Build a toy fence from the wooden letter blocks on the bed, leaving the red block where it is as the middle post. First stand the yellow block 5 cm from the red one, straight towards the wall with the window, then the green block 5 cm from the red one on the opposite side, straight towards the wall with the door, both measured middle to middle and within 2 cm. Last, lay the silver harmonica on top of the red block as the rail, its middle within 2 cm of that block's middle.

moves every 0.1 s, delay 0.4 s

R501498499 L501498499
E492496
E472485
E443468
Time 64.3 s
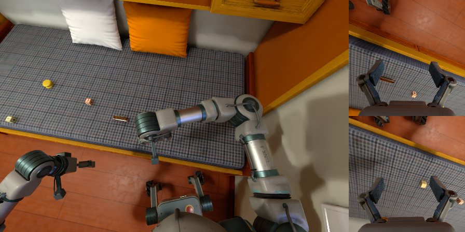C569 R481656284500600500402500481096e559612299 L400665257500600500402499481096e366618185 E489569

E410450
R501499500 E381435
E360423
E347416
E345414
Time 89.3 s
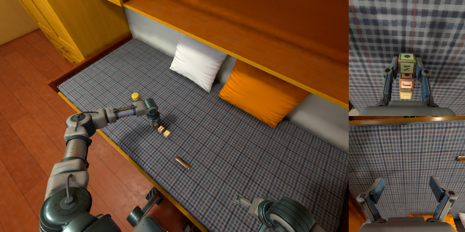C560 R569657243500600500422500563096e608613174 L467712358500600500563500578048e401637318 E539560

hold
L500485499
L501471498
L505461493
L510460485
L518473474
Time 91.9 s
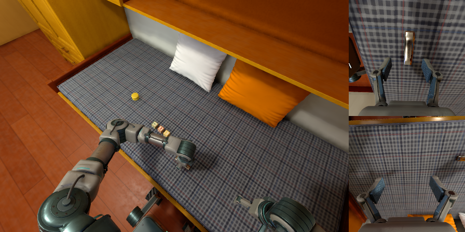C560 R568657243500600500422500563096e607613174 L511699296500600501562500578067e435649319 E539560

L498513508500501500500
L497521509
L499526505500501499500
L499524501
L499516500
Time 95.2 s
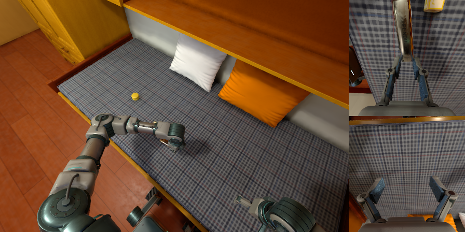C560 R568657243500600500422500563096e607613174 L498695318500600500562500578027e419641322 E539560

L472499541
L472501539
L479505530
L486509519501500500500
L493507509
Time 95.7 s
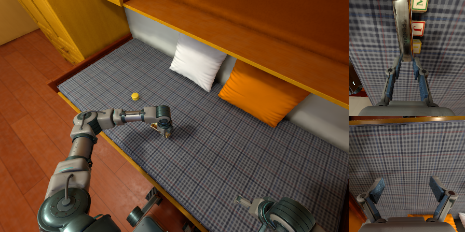C560 R568657243500600500422500563096e607613174 L483696341500600499562501578027e406635321 E539560

hold
hold
hold
L508498493500503500500
L516499486500506500500
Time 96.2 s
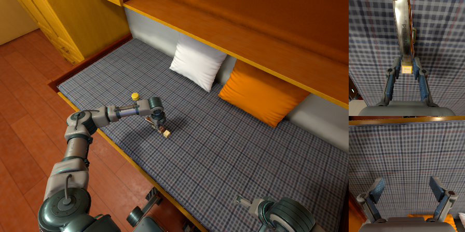C560 R568657243500600500422500563096e608613174 L476699350500600500562500578027e403635320 E539560

L520499483500507500500e516504504
L519500483500507500500
L516504485500506500500
L513509488500504500500
L507510493500502500500
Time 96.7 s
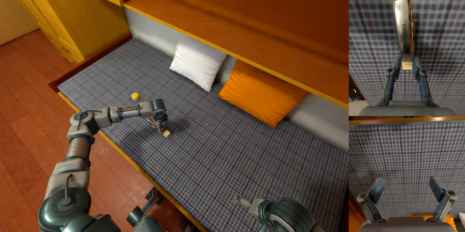C560 R568657243500600500422500563096e607613174 L482699346500600500568500574027e406636321 E539560

L502508497
hold
hold
hold
L499499500500500500532
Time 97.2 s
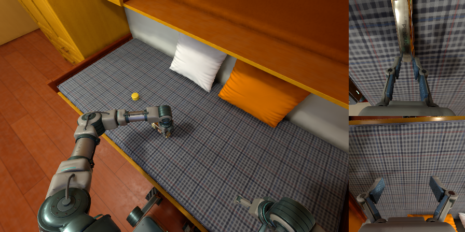C560 R568657243500600500422500563096e607613174 L487704341500600499572500569027e411639321 E539560

hold
hold
L500498499
hold
hold
hold
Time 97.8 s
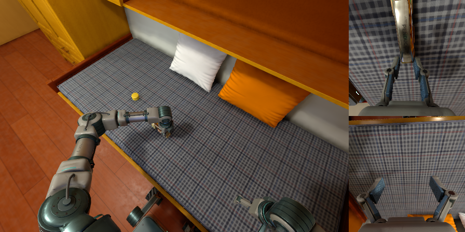C560 R568657243500600500422500563096e607613174 L487705341500600499572500569045e411639321 E539560

hold
L500486499
L498472499500500500536
L492462500
L484459501
L471464502
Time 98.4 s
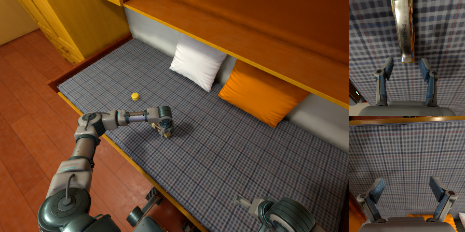C560 R568657243500600500422500563096e607613174 L487703341500600499572500569059e410638321 E539560

L461472502
L455478502
L455482503500500500500
L463486502
L472489502
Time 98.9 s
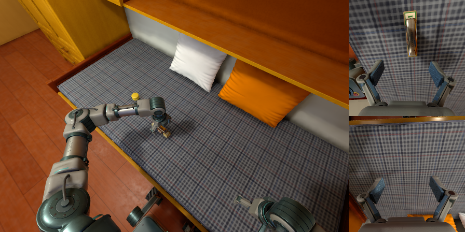C560 R568657243500600500422500563096e607613174 L476685342500600500572500569095e399629320 E539560

L484493500
hold
hold
hold
hold
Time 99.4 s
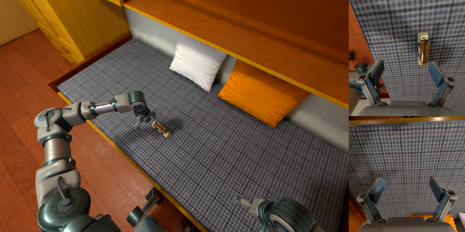C560 R569657243500600500422500563096e608613174 L459678343501600500573500569095e384621314 E539560

hold
hold
hold
hold
hold
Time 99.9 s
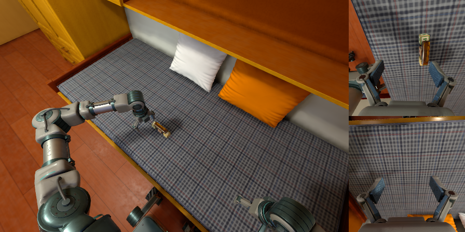C560 R568657243500600500422500563096e608613174 L459678343500600500572500569095e384621314 E539560

hold
hold
hold
hold
hold
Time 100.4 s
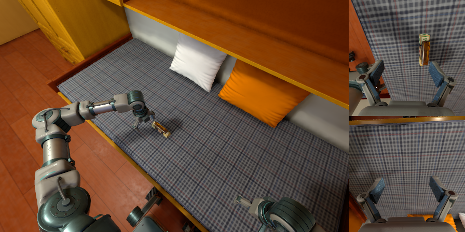C560 R568657243500600500422500563096e608613174 L459678343500600500572500569095e384621314 E539560

done
